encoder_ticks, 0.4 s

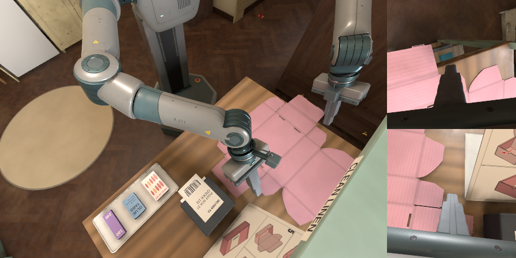R joints 92 22 -100 66 74 -57 44, 883 -137 42, 52 8 -85, 15 -99 0, 0. L joints 104 26 -120 73 -90 58 -32, 825 231 41, 37 6 -93, 92 15 37, 0. Torso joints 637. Base. Camera 870 -313 633, -41 18 -89, 51 86 -6
3093,2293,906,2803,2885,1403,2544,0,3232,2344,677,2882,1026,2711,1687,0,637,0,0,2048

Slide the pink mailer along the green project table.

3071,2296,903,2813,2863,1419,2556,0,3209,2346,672,2893,1002,2684,1705,0,637,0,0,2048
